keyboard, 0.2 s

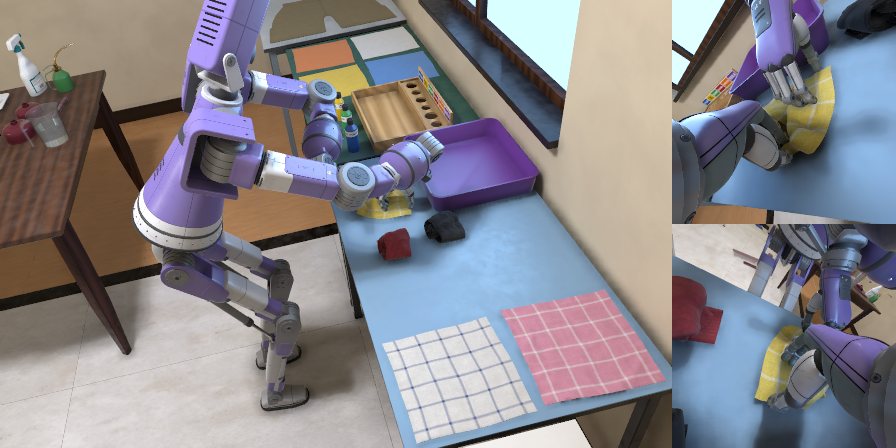R 41 1095 1296, 6 100 2, -98 5 17, 58, tips 15 11 125, 21 84 126, 4 84 125, -12 82 122. L -85 1100 1338, -6 99 13, -83 2 -55, 0, tips 15 -41 123, 21 -57 125, 4 -56 125, -13 -52 122. Base. Camera 1876, -9 66 75, 99 13 0

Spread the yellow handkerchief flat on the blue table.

R> a4 f1 w1 l1 x7 thumb 0 -2 0 index 0 -1 0 middle 0 -4 0
